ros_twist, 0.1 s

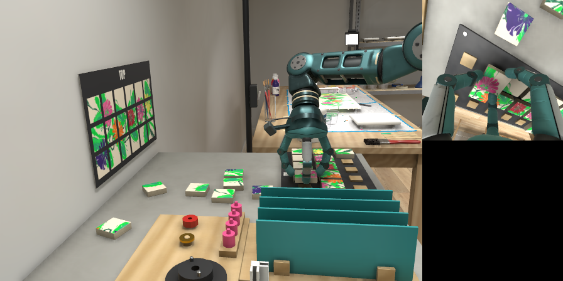R 474 -156 52, -1 0 -100, 0 -100 0, 49, tips 0 -29 151, 30 18 152, -31 18 152. Base. Camera 526 659 366, 19 -94 -27, -98 -19 -5

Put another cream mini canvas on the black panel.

twist: {linear: {x: 0.001, y: 0.004, z: -0.040}, angular: {x: 0.01, y: 0.20, z: -0.01}}
gripper: {position: 0.034}
thumb: {thumb_x: 0.000, thumb_y: 0.000, thumb_z: 0.000}
index: {index_x: 0.000, index_y: 0.000, index_z: 0.000}
middle: {middle_x: 0.000, middle_y: 0.000, middle_z: 0.000}
cmd_vel: {linear: {x: 0.000, y: 0.000}, angular: {z: 0.00}}
